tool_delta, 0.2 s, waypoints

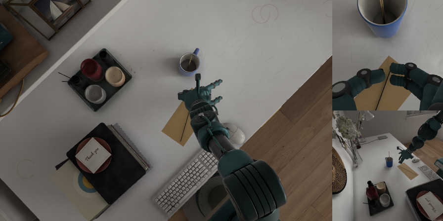R 107 1250 168, -5 88 47, 100 1 8, 6, tips 0 -14 128, 35 101 131, 12 11 130, -12 11 130, -35 101 131. Camera 1341, 0 100 7, 100 0 0

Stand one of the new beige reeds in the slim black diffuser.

R512500495507516490498t500502499i500497502m500499499r500499499l500497502
